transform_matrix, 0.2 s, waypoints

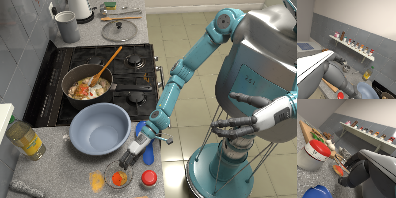R 612 -176 40, 57 6 -82, 81 9 58, 32, tips 15 23 124, 21 70 125, 4 70 125. L 435 39 476, 26 -86 -44, -96 -29 -2, 96, tips 15 12 123, 21 -106 124, 4 -106 125. Camera 802 185 941, -40 -49 -77, -77 64 -1
right matrix: -0.108 0.813 0.572 0.612 0.994 0.089 0.061 -0.176 -0.001 0.575 -0.818 0.040; gripper: 0.032; thumb: 0.015 0.023 0.124; index: 0.021 0.070 0.125; middle: 0.004 0.070 0.125
left matrix: 0.111 -0.958 0.265 0.435 -0.425 -0.287 -0.859 0.039 0.899 -0.017 -0.439 0.476; gripper: 0.096; thumb: 0.015 0.012 0.123; index: 0.021 -0.106 0.124; middle: 0.004 -0.106 0.125

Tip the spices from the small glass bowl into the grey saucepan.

right matrix: -0.108 0.813 0.572 0.612 0.994 0.089 0.061 -0.176 -0.002 0.575 -0.818 0.041; gripper: 0.025; thumb: 0.015 0.028 0.124; index: 0.021 0.066 0.125; middle: 0.004 0.066 0.125
